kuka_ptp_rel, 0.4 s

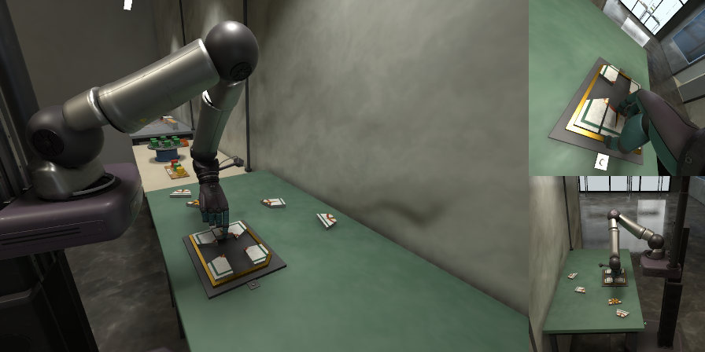R joints 14 65 52 124 98 -84 5, 348 57 33, 1 -2 -100, 4 -100 2, 33, tips 15 14 124, 15 79 125, 6 45 62, -10 43 56, -22 42 51. Torso joints 778. Base. Camera 259 -557 425, 32 88 -35, 94 -34 0

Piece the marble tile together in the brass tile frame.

PTP_REL {A1 -0.06, A2 0.01, A3 -0.01, A4 0.03, A5 0.02, A6 0.01, A7 0.07}
GRIP(37.1)
SET_thumb({thumb_x -1.5, thumb_y -25.2, thumb_z 4.1})
SET_index({index_x -2.1, index_y 26.2, index_z 4.2})
